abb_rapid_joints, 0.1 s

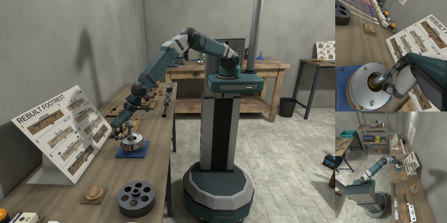R joints 52 60 71 12 0, 516 -556 57, 0 0 -100, 62 -78 0, 6, tips 18 32 106, 18 60 108, 6 44 64. Torso joints 698. Base. Camera 1266 -285 508, -92 -7 -39, -6 100 -4
MoveAbsJ [51.8,60.0,71.0,11.9,-0.1], vmax, fine, tool0;
g_MoveTo 5.7;
Set_thumb [17.9,31.6,105.9];
Set_index [18.3,60.0,107.7];
Set_middle [6.1,44.5,63.6];
Set_torso [698.3];
Set_base [0.0,0.0,0.0];

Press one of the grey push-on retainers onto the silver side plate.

MoveAbsJ [51.9,59.7,71.3,11.9,-0.2], vmax, fine, tool0;
g_MoveTo 9.8;
Set_thumb [17.9,29.5,105.9];
Set_index [17.3,64.0,107.7];
Set_middle [6.1,44.5,65.6];
Set_base [-0.1,0.0,0.0];
